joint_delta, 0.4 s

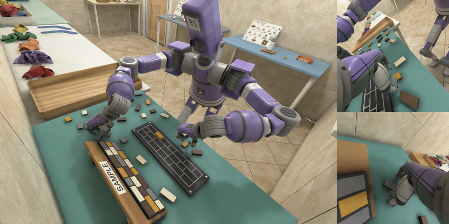R joints 125 25 -94 67 -123 99 -73, 672 -214 5, 0 1 -100, 40 -92 -1, 20, tips 17 22 107, 17 71 108, 6 44 74, -10 40 66. L joints 125 52 -89 102 122 -71 -60, 471 125 28, 0 0 -100, 25 97 0, 15, tips 17 -26 106, 17 -68 108, 6 -43 74, -10 -40 66. Torso joints 296. Base. Camera 954 277 605, -67 -37 -64, -55 83 10

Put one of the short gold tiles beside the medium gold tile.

R493499497499497494505501t500501500i500501500m500500500r500500500 L500500500500500500500501t500500500i500500500m500500499r500500500 B500500500
